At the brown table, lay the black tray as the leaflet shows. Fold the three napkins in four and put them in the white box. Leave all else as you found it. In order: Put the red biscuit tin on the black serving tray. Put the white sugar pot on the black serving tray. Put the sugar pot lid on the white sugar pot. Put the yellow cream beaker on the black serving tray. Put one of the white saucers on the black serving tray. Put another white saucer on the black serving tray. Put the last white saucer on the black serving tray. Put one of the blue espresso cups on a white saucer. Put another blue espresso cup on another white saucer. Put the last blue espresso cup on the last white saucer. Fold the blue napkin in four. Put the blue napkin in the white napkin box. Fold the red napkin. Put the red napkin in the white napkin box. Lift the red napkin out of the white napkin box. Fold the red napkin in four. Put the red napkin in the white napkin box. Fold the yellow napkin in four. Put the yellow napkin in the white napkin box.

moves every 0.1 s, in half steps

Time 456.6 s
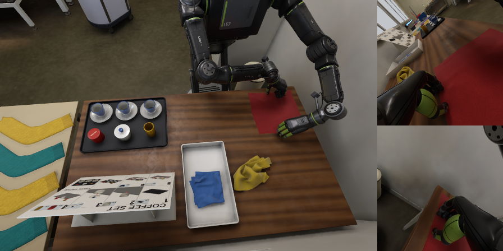C563 R619697402502600500600498507026t515528624i521567625m504570625r487567622l473569609e520644388 L623696342500600500599500513027t515473624i521432625m504431625r487434622l472432609e650634415

R498506501499500498500t502523492i500488496m500492498r500497500l500497500 Lt502478493i500513497m500507498r500503500l500503500
Rt499487503i500507502m500501501r500503500l500503500 Lt499511503i501494502m500498502r500497500l500497500
Rt498479507m500505503 Li501488503m500495503r500495500l500496500
Ri500510503m500507503 Lt498519505i500486503m500493503
Rt500489503i500507502 Lt499506501i500490501
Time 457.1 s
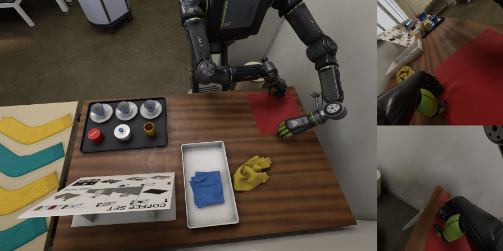C563 R620697402503600500600497507018t515533622i521565624m504567625r487568622l472571609e520644389 L624696342500600500599500514022t515472624i521435625m504434625r487432622l472430609e650634415

Rt500489502i500505501m499504501 Lt500503500i500492501m500495501
R496504500t500488502 Lt500502500
R498498501500500500500t500488502m500502501 L498498501500500500500m500496501
Rt500488502m500501501
Ri500498500m500498500 Lt500500501i500499500
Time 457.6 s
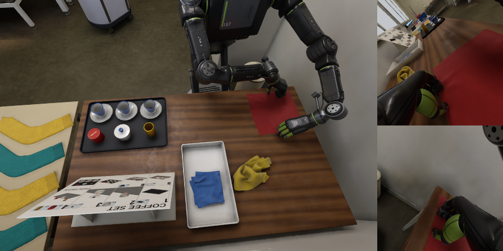C563 R620697402503600500600497507033t515523625i521571626m504571626r487569622l472571609e520644388 L624696342499600500599501514033t515476624i521427626m504429626r487431622l472430609e650634415

Rm500497499 Lt500499500
Li500501500m499499501
Rt500498500 Li500503500m499500501
Rm500501500r500501500 Lr500499500l500499500
R496502501m500501500 Lm500499500
R496504501t501499501 L497502503t500501500i500501500m500499500
Rt501500501 L497504503
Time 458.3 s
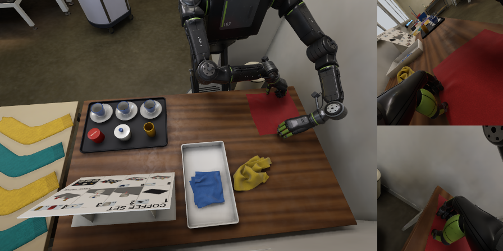C563 R620697402503600500600497507033t515521625i521569626m504569625r487570622l472571609e520644389 L623696342499600500599501514030t515475624i521430626m504430625r487430622l472429609e650634415

R496506500t501503500i500497500m500499500r500493500l500494500 Lt500499500i500502500m500501500r500501500l500501500
Rt500504500i500499500r500499500l500499500 L497504503t500499500r500504500l500503500
R496508500t500506499i500498500m500497500r500498500l500499500 Lt501493499i500505499m500502499r500507500l501506500
Rt501509498i500496499m500498499r500496500l500496500 Lt501484496i500509498m501504499
R498508501500500500500t501515496i500492498m500497499r500494500 Lt502475492i499514496m501507498r500504500l500504500
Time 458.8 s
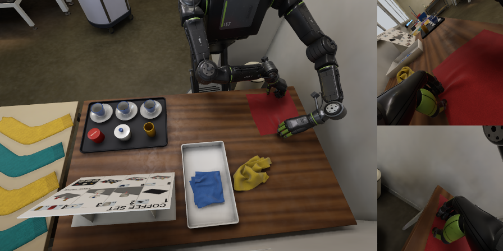C563 R619697402503600500600497507023t515527624i521565625m504567625r487564622l472566609e520644388 L623696343499600500599501514013t516464622i521438624m504434624r487437622l473434609e650634415

Rt500502500i500501500m500499500r500501500l500501500 Lm500506498r500502500l500503500
Rt500499500i500501500r500498500l500498500 Lt499513504i500493502m500498502r500496500l500496500
Rt500502500i500498500m500499500r500497500l500497500
Rt501505499i500495499m500498499 L499500503i501489503m500494503
Rt501503500i500497500m500499500 Li501492502
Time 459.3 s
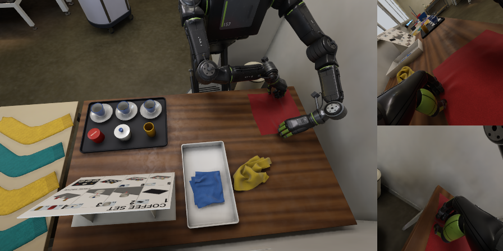C563 R620697402503600500600497507012t515535622i521560624m504564624r487560622l472562609e520644389 L624696343499600500599501514017t515468624i521437625m504436625r487433622l473431609e650634415

Rt500500501m500499500r500499500l500499500 Lt500506501i501492501m499495502
Rt500498501r500499500l500498500 Lt500507501m499495502
R498498501m500499500r500498500 L498498501i501492501
Rl500498500 Lt500506501
Ri500499500m500499500 Li500499501
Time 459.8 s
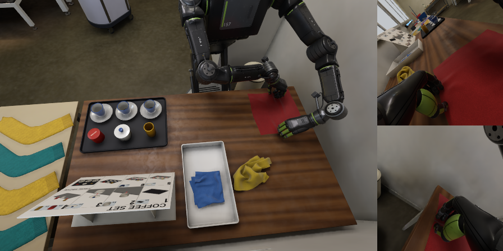C563 R620697402503600500600497507012t516535623i521560625m504563624r487558622l472560609e520644389 L624696342499600500599501514028t515474625i522429626m504433626r487433622l473431609e650634415

Rt500499500r500499500 Lt499500500i499503500
Lt500499500i499504500
Li499504500m500497501
Rt500498501i500501500 Lt500498500i500503500
Li500503499
Rt500497501
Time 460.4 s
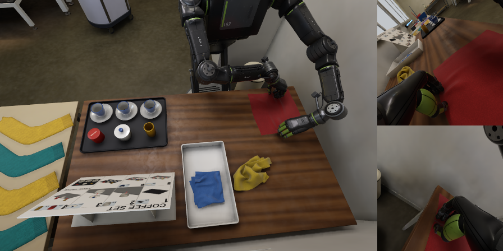C563 R620697402503600500600497507012t515534623i521560625m504563624r487557622l472560609e520644389 L624696342499600500599501514025t515473625i521434626m504433626r487433622l473431609e650634415

Rm500500501 Li500500499m501498500
Li500499500m501499500
Lt500501499i500498500m500498500
R498502501i500501501r500501500 L497502503t500501500
R496502501t499499501i500500501m500498500r500498500l500499500 L495504504t500498500i500501500m500501500r500503500l500503500
Rt499502501i500496500m500495500r500494500l500494500 Lt500496500i500504500m500504500r500506500l500505500
R496504501i500495500m500495500 Lt500495500m500504500l500505500
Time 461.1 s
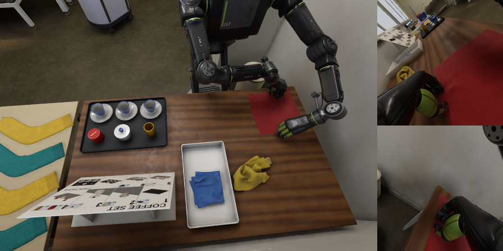C563 R620697402503600500600497507012t515534623i521560626m504562625r487557622l472559609e520644389 L623696342500600500599500514025t514473624i521434625m504433625r487435622l472433609e650634415

R497504499t500503501i500495500m500495500r500494500l501494500 L496504501t501495500i500504500m500505500r500506500l500506500
Rt500504500i500495500m500495500r500494500l501494500 Lt501495500i500504500m500504500r500506500l500506500
Rt500505500i500494500m500495500 Lt501494500i500504500m500505500r500506500l500506500
Rt500506500i500494500m500495500 Lt500494500i500504500m500505500r500506500l500506500
Rt500505500i500494499m500494500 Lt500493499i500504500m500505500r500506500l500506500
